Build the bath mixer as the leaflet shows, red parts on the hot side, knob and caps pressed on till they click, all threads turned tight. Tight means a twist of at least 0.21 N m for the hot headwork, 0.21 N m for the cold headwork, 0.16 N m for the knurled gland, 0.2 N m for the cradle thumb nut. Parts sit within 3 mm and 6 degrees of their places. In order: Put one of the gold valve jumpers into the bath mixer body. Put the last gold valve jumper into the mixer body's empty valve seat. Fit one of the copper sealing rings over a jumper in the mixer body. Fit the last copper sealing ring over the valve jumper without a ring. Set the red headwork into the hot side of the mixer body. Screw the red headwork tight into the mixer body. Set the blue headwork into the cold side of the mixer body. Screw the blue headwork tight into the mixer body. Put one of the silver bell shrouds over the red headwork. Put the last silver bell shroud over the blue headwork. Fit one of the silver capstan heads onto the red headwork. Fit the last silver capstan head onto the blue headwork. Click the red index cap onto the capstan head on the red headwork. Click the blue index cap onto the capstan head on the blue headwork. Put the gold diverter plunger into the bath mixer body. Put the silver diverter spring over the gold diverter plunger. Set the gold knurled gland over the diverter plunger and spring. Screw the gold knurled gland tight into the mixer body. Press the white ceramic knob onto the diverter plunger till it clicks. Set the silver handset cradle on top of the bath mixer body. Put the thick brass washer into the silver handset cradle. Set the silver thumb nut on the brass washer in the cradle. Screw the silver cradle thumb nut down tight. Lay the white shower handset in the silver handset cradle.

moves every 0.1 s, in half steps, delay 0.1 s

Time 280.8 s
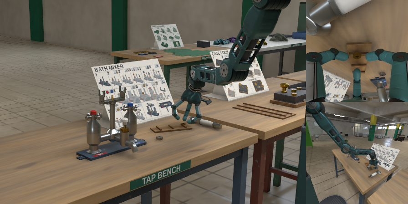C513 R538641753468594487485481403045t500469636i526515636m474515637e579568684

R497500499
R499500498502500499500
R500500500
hold
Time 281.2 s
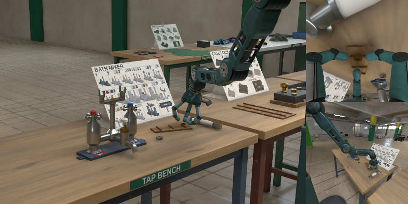C513 R538641753468594488485482403045t500469636i526515636m474515637e579568684

R498500501501500497500t500503500i496498500m505497500
R498498501503500490500
R497496499507500483500t500506500i496498500
R497496497508500476500t500502499i498499499m502499498
